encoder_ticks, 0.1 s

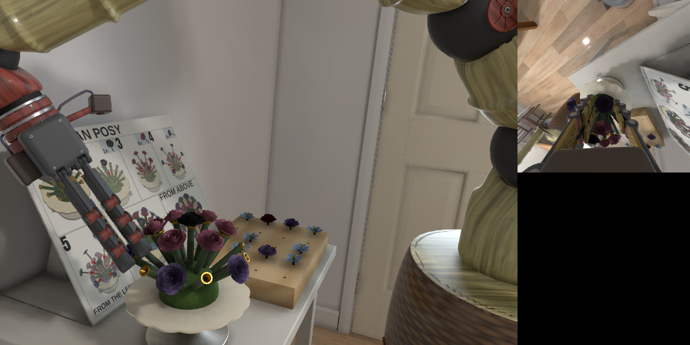R joints -17 40 17 64 0 92 -31, 594 174 153, -51 -16 -85, 68 -69 -27, 39. Torso joints 132. Base. Camera 368 641 390, 11 -96 -25, -99 -14 7
1852,2500,2239,2771,2044,3092,1692,39,132,0,0,2048

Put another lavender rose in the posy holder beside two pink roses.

1852,2502,2237,2768,2044,3095,1692,39,132,0,0,2048
